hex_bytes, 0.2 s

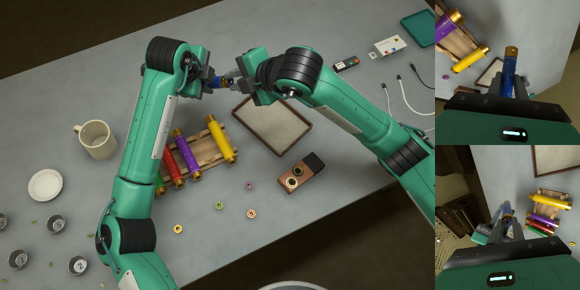R 37 721 487, -54 74 41, 42 65 -63, 20. L -18 787 525, 36 88 30, 18 -39 90, 29. Camera 965, 0 91 41, 100 0 0

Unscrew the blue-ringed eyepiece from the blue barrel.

8018008008057F22A7FF3800800800800800800FFF
